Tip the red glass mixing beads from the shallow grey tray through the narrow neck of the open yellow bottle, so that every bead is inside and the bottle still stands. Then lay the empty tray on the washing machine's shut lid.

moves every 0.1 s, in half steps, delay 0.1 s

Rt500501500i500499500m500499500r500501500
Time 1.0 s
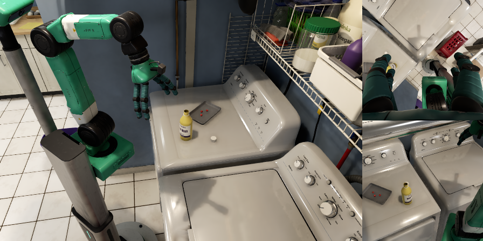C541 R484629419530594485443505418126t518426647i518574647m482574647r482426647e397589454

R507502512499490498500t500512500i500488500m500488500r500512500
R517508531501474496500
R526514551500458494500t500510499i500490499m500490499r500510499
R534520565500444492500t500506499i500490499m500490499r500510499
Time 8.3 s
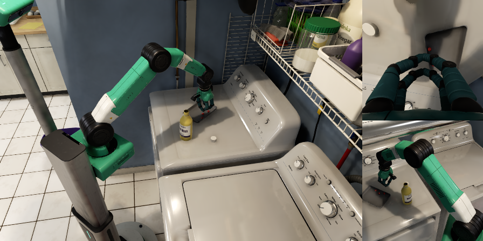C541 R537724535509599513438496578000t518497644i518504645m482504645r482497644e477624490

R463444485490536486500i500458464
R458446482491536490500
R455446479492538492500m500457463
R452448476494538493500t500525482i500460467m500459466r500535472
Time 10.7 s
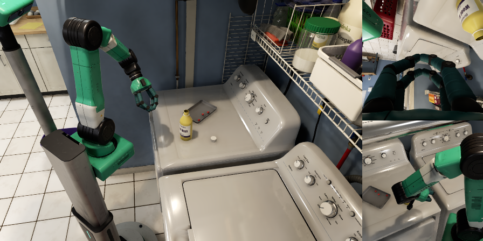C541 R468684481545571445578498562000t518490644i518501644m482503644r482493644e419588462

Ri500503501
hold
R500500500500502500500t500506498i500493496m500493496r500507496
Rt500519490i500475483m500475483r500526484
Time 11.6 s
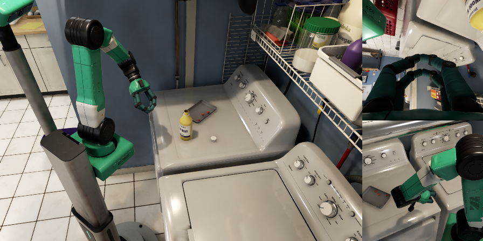C541 R467684479545568441580500560000t518490643i518500643m482503642r482493642e420589465

Rt500495501i500505502m500505502r500495502
Rr500495502
Ri500504502
Rt500513494i500483490m500483490r500518490
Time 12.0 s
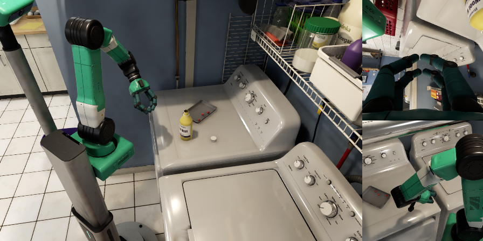C541 R467684479545568441580500560002t518485644i518504644m482507644r482489644e420589465

Rt500526486i500467475m500466476r500535477
Rt500528483i500464469m500463470r500537471
Rt500521488i500472478m500471479r500529480
Rt500514492i500479486m500479487r500521487
Rt500507496i500488493m500488493r500513493
Rt500500499i500497499m500497499r500503499
Rt500494502i500506503m500506503r500494503
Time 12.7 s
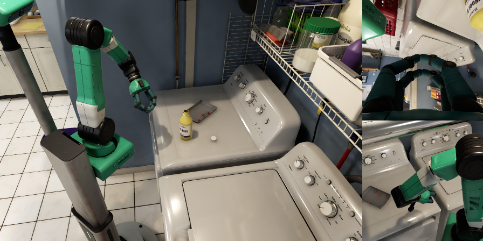C541 R467684479545568441580500560000t518490643i518500642m482503642r482493642e420589465

Ri500506503m500506503
hold
Rt500512495i500485491m500484491r500516491
Rt500526486i500467475m500467476r500534477
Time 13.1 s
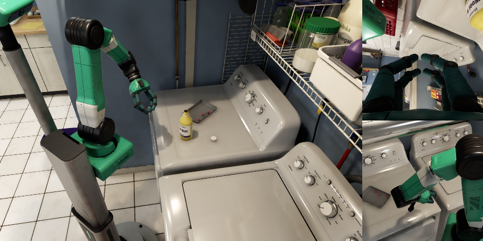C541 R467684479545568441580500560005t518484644i518505645m482508645r482487645e420589465

Rt500530482i500463468m500463469r500538470
Rt500522488i500472478m500472479r500529480
Rt500514492i500479486m500480487r500521488
Rt500508496i500488493m500488494r500512494
Rt500501499i500497499m500497499r500503499
Rt500494502i500506504m500506503r500494503
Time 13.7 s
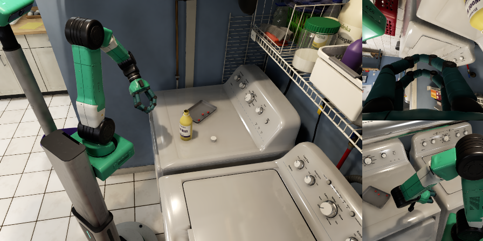C541 R467684479545568441580500560000t518490643i518500642m482503642r482493642e420589465

Ri500506503r500494503
hold
Rt500512495i500485491m500484492r500516492
Rt500526486i500467476m500467477r500534478
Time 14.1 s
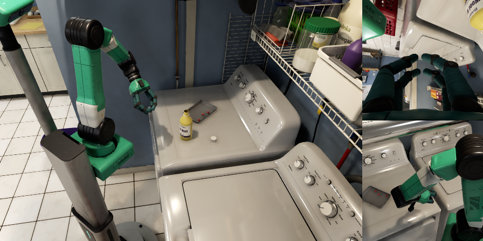C541 R467684479545568441580500560005t518485644i518505645m482508644r482488644e420589465

Rt500530481i500463468m500463469r500538470
Rt500524486i500469475m500469476r500532477
R507498504501498502500t500520488i500473479m500474480r500528481
R526492520503494505500t500510494i500486491m500487491r500516491
R545486538507490511500t500495501i500509502m500509502r500495501
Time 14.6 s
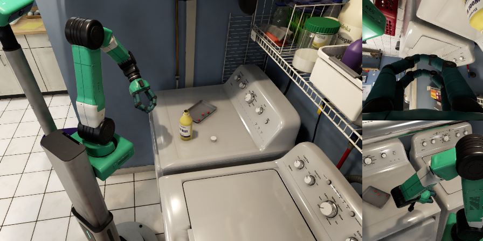C541 R467684479544568442579500561000t518491642i518500642m482502641r482493641e420589465

R566482553510484516500t500487503i500523505m500521505r500483505
R576482560511478520500t500487503i500523505m500520505r500482505
R576488560512474522500t500492503i500515504m500513504r500488504
R571494556513472519500t500499501i500504501m500503501r500497501
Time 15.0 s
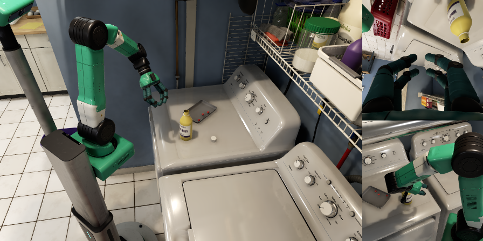C541 R480681490542576451572505569022t518480645i518517646m482519645r482481646e424590466

R566500553513470519500t500502500i500499500r500502500
R561504548511468518500t500503500i500498500m500497500r500503500
R555508543509468518500i500498500r500503500
R552510540509468518500t500502500i500498500m500497500
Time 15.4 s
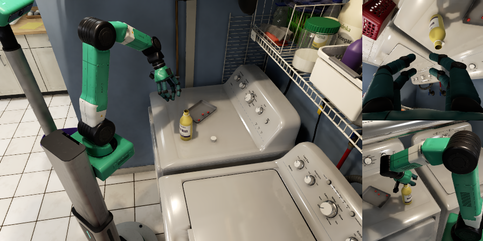C541 R492680501539585465557508581027t518479646i518521647m482522646r482478647e430591469

R550514538509468518500i500498500r500502500
R547518537509466516500r500502500
R547522535507466517500t500501501
R544524534505468519500i500499500m500499501
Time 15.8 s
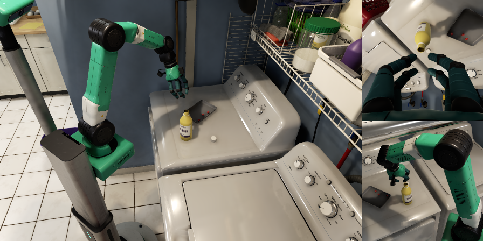C541 R504684511532593480532509594022t518481646i518519647m482519646r482481647e437594473

R542526532505468519500t500501500m500499500r500501500
R541530530507466517500t500501500i500499500
R539532531507466517500t500501500i500499500m500498500r500501500
R539534529507468519500m500499500
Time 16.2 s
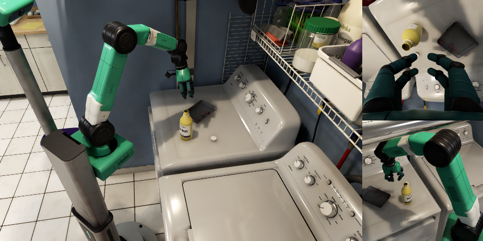C541 R513689518523597490508508599020t518482646i518518647m482518646r482482647e447598478

R539538529507468519500
R539540529507466517500
R536544526507466517500
R534548526509468516500
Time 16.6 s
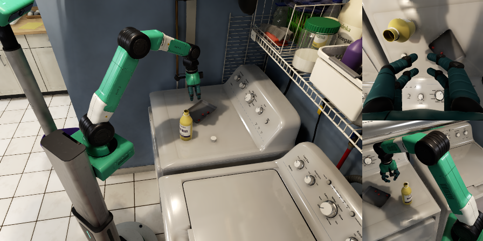C541 R521697525510599499483503598019t518483647i518517647m482517646r482483647e459606483

R536550526509468516500
R534554528510468516500
R534558526510468516500
R534564526512468515500
